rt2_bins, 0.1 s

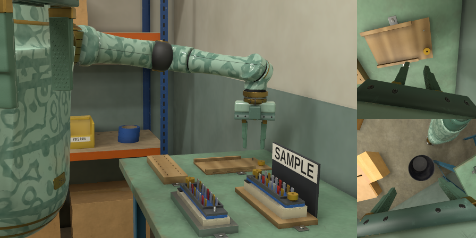R 341 -482 337, 0 0 -100, 0 100 0, 110. L 564 400 78, 0 -2 -100, 100 -1 0, 38. Base. Camera 528 -878 384, -14 97 -18, 99 14 1

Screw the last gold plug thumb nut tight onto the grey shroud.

0 128 128 128 128 128 128 0 132 134 122 127 127 148 168 128 128 128
